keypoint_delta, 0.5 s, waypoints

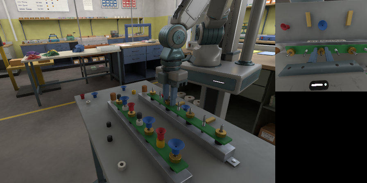R 108 257 503, 0 100 0, 53 0 -85, 25. Base. Camera 326, -1 40 92, 100 4 0

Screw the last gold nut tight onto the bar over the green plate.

R497500502542500497455501503 B500500500
